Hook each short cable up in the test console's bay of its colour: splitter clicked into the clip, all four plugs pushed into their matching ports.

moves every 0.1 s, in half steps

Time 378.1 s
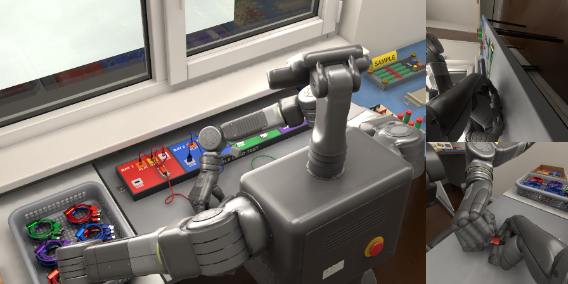C541 R503787500539585464432500427010t518529606i518564607m506543574r490540566l478539559e569716538 L507785501471571564415511449000t515459605i519449607m507457568r490460561l479460555e433732424

Rt499503500i500496501 Lt502501500i500500499m500500497r500499497l500500498
Rt499503500i500495500 Lm500499498r500499499l500499499
Rt499500500i500495500 Lt502497499i501504498m500499500l500499500
Rt499498500i500495500 Lt503492495i502509494
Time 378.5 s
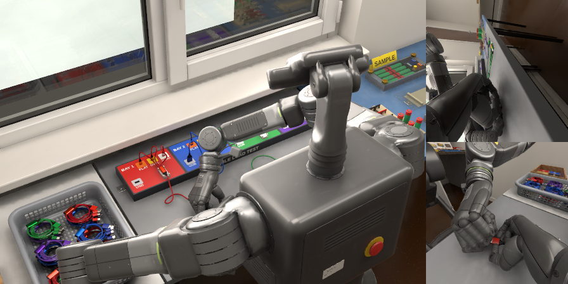C541 R503787500539585464432500427006t518531606i518559607m506543574r490540566l478539559e569716538 L507785501471571564415511449000t516459604i520449607m507456566r490459559l479459554e433732424

Rt499500500i500499500 Lt504487492i503513491m500500499r500499499l500500499
Rt501513495i502489494m500500498r500500499l501501499 Lm500500498r500499498
Rt502524488i504481487m500500497r500500497l501500497 Lt503492496i502507495m500500497r500499497l500499498
Rt503529482i506475481m500500497l501501497 Lt502497498i501503498m500500497l500499498
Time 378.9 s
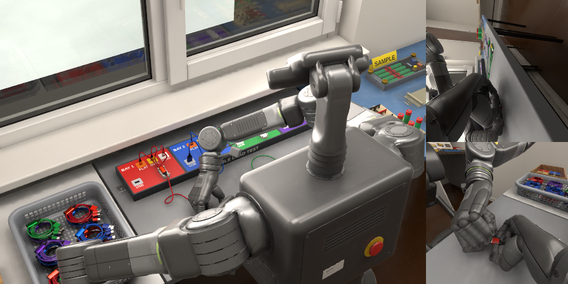C541 R503787500539585464432500427004t518532606i519559607m506543572r490540564l479539557e569716538 L507785501471571564415511449000t516459604i519450606m507456564r490458557l478459552e433732424

Rt503529481m500500497r500500497 Lt502502501i501499501m500500497r499499498l500499498
Rt503529480i506474480m500500497r500500497l501500498 Lm500499500r499499500l500500499
Rm500500497l500500498 Lm500500502r500500502l501501502
Rm500500497r500500497l500500498 Lt502495498i501505496m500500504r500501503l501501503
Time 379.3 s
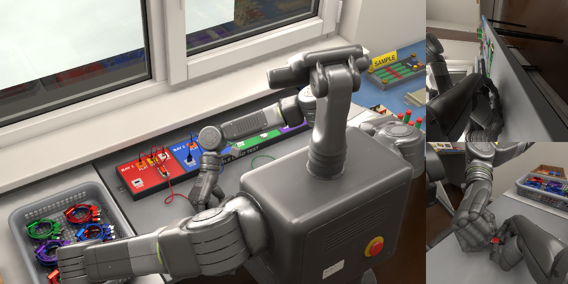C541 R503787500539585464432500427003t519533607i519559608m506544568r490540561l479540555e569716538 L507785501471571564415511449000t516460604i520448607m507455564r490457557l478459552e433732424

Lt503490494i502510492m500501502r500501502l501501502
Rm500500497r500501497l500501498 L509490491t503488493i502512491m499500500r500500499l500500499
L524470480i502510493m500500498r500499498l500499498
Rm500500497r500501498l500501498 L507458463487498491500t503493496i502506496m500500497r500499497
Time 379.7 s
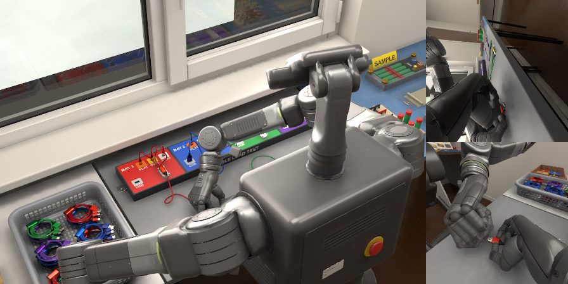C541 R503787500539585464432500427003t519533607i519559608m506544566r490541558l478541553e569716538 L509782499471571564415511449000t515459604i520450606m506456565r490458557l478459552e433733424

L467460447468496477500t502498499i501502499m500500497l500499498
L430468438455494468500t502502501i501498501m500499497r500499498
Rm500501499r500501499l500501499 L416474438448494465500t502503501m500499500r499500500l501500500e443366429
R502500500 L417478450455492466500m500500503r500501502l501501502e460370437
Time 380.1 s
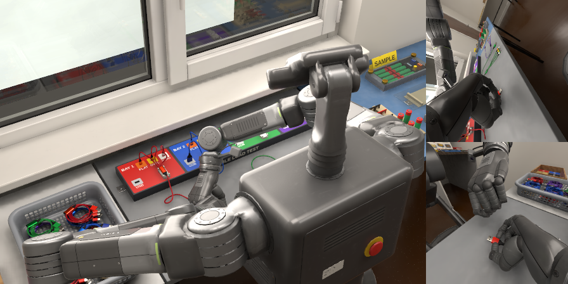C541 R503787500539585464432500427003t520533607i518559608m506544563r490542557l478542551e569716538 L497776485487592537419511442000t517461605i520448607m506455562r490457556l478458551e423714413

R500490500502502502500 L427480467465488471500t501499499i501501499m500501505r500502504l501501503
R496480500t502528479m500501499r500501499 L433482474472486475500t501492496i501507496m500501504r500501503l500501503
R492472501504502504500t501525482i505476482 L438484478474488478500t502486492i502513491m500500501r500500501l500500501
R486466501507504505500t501521485i505479485m500501498r500501498l500501499e499470508 L432480482476484482500t502489494i501510493m500499498r500499498l500499498
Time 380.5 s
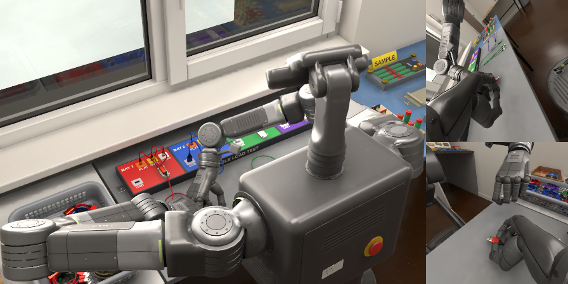C541 R501783500536586466431501428004t520534607i519559608m506545562r490543556l478542551e570715539 L483773479501599517427512433000t516459604i521450606m506456566r490458559l478459553e419694404

R476454502513510509500t500517489i504482489m500501498l500501498e501456514 L419474494482474484500t501494497i499505497m500500497e503436464
R468446503517514512500t499513492i503486492r499501499l500500499e503450514 L410470500485466485500t502499500i501501500m500500497r500499497e506480435
R458448506524522516500m500500501e505442514 L400466505489460487500t501502501i500498501m500499497l500499498e510518417
R447454509534532521500 L387458513493452489500m500500501r499500500l500500501e514526418
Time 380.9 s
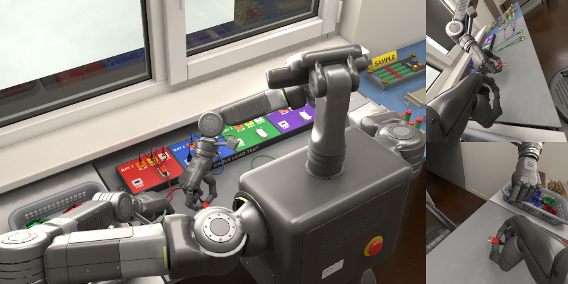C541 R494774501527592473424503435005t519533607i518559608m506546561r490543555l478542549e570704541 L466768479507599509444512418000t517460604i522449607m506455563r490457556l478458551e420687392

R443464509538540523500 L379458519495446492500m500500503r500501502l501501502e514518436
R442470507538540523500t500515491i503484490r500500501l501500501 L384458523495446494500t501498499i500502499m500501505r500501504l501502503e510506459
R446476507536538523500t501519489i504481488 L398462522498452496500t501491496i501508495e506496477
R456482506530530519500t502521487i505479485e440394461 L429472515500466498500t502486492i502513491m500501500r500499500
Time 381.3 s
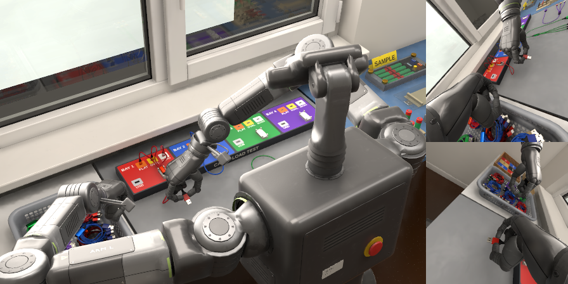C541 R480768504506600498407504462004t518533607i519559609m506546562r490543556l478542550e564683540 L440759483510599510481512402000t517459604i519449606m506456567r490458560l479460553e423689383

R464484505524522516500t502524484i504477482e448422461 L453480508500478500500t502490495i503509494m500500497r500499497l500499498
R468488505521520514500t502522486i504478484e468472477 L466486505498484500500t501496497i502505497
R463488508526520516500t501518489i504481487m500500499r500501499l500500499e486522497 L472486507498486498500t501501500i501500500m500500497
R444484519538520525500t501514492i503485491e491562507 L484490505500492500500t501502501i501499501m500499498r500499498l500499499
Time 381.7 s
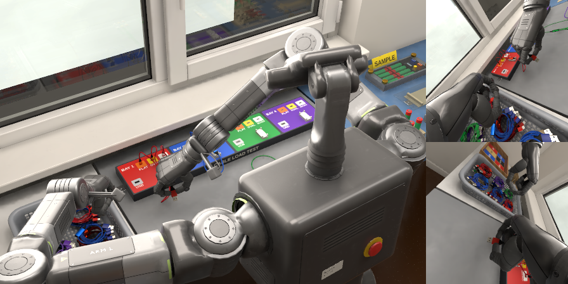C541 R472766506496599516403500476004t518533607i519559608m506546562r490544555l478542550e557675535 L433757485510599510493511401000t517460604i521449606m506456563r490457557l478459551e423689382

R427482535549516532500r500500499e478568498 Lt500502501m500500501r500500501l500500501
R420484546553502533500t502517490i504482488m500500501l500500501e469554487 Lm500500503r500501502l501501502
R422492551553484531500t502520488i505480486r500499501e473546486 Lt500496498i500503498m500501504r500502504l501501503
R431498559553470527500t502523485i505478483e487556495 Lt501490495i501509494r500501502
